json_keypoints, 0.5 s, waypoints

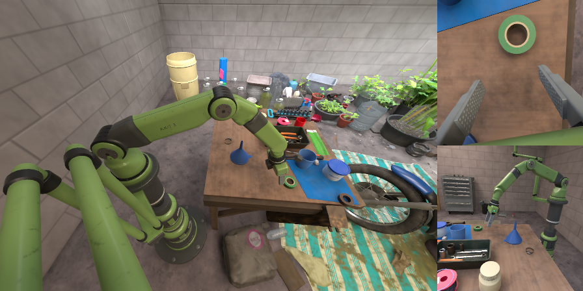R 503 -310 59, 25 -16 -95, -52 -85 0, 83. Camera 50 -419 666, 43 52 -74, 77 -64 0
{"arm": {"points": [472.7, -290.4, 173.2, 530.0, -265.7, 58.5, 476.3, -353.6, 59.0]}}

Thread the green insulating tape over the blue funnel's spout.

{"arm": {"points": [475.2, -318.3, 159.4, 556.3, -310.9, 57.3, 499.2, -396.7, 57.7]}}
